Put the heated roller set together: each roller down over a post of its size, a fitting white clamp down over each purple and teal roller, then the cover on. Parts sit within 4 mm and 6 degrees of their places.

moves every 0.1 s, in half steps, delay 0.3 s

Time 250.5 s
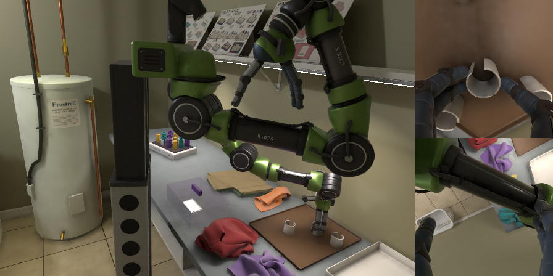C518 R533525409500600500599500514126t500425646i512574647m488574647e579549401 L625671501500600500528500596041t500530646i512472647m488472647e540603517

L498496502
L498480502m500509498
L496460506
L490428516
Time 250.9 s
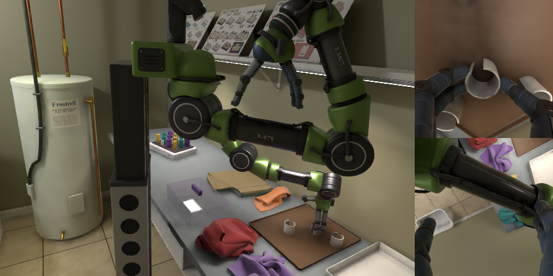C518 R533525409500600500599500515126t500425646i512574647m488574647e579549401 L625671501500600500528500596037t500527645i512473646m488473646e540603517

L485406530
L476396555500498500500
L468400575500494500500
L457420597500490500500
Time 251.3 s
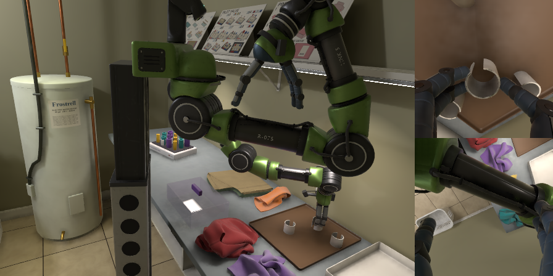C518 R534525409500600500599500514126t500425646i512574647m488574647e579549401 L624663503500600500528500596037t500527645i512473646m488473646e539605517

L453438611500484502500
L450460622500482502500
L448474626500482502500
L446486628500484502500
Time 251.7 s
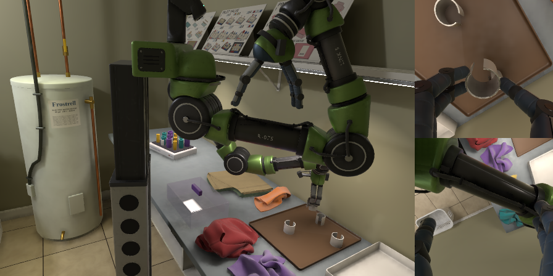C518 R533525409500600500599500514126t500425646i512574647m488574647e579549401 L619647515501600500525500597037t500527645i512473646m488473646e535611523

L446492630500486500500
L444496628502486500500
L442496628502484500500
L440496626502484502500
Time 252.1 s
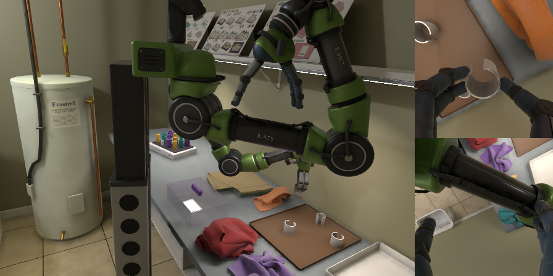C518 R533525409500600500599500514126t500425646i512574647m488574647e579549401 L610642537500600500514500599037t500527645i512473646m488473646e529617532

L440496626500484502500
L438498624500484502500
L436498622500482500500
L434496620502482500500
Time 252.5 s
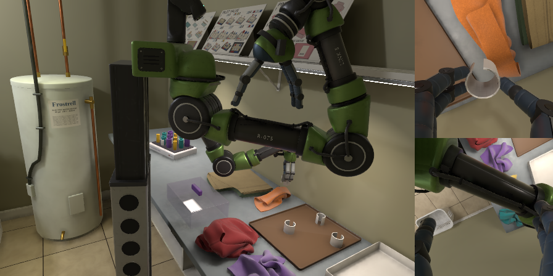C518 R533525409500600500599500514126t500425646i512574647m488574647e579549401 L601642558500600500505500600037t500527645i512473646m488473646e522622541

L432496620502482500500
L429496618502480500500
L427496618500480500500
L423496614500480500500
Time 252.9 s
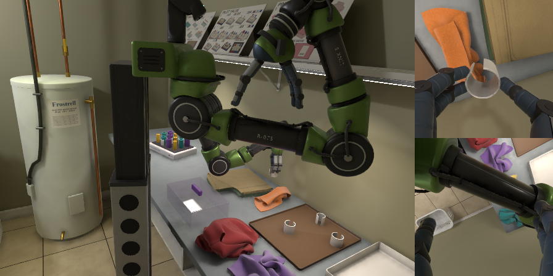C518 R533525409500600500599500514126t500425646i512574647m488574647e579549401 L590641579500600500495500600037t500527645i512473646m488473646e515625549

L419496612500480502500
L417496610502478500500
L415496609502478500500
L411496605502478500500
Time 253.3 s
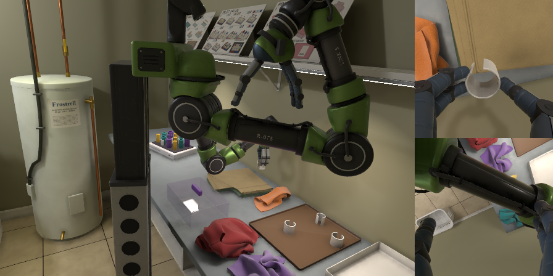C518 R533525409500600500599500514126t500425646i512574647m488574647e579549401 L577641599500600499483501599037t500527645i512473646m488473646e510627555

L407496603502478502500
L405496599502476502500
L401496597500474502500
L399496593500474500500
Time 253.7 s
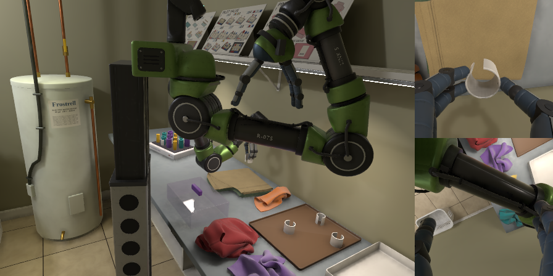C518 R533525409500600500599500514126t500425646i512574647m488574647e579549401 L562640618501600500470501596037t500527645i512473646m488473646e505628561

L397496589502474500500
L394496585502476500500
L390496583502476500500
L388496581500476500500
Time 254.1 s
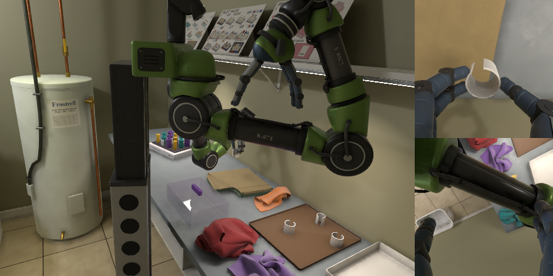C518 R533525410500600500599500514126t500425646i512574647m488574647e579549401 L545640635500600499456501590037t500527645i512473646m488473646e500628567

L386496579500474502500
L386496575500472502500
L384496573502470502500
L382496572502466500500
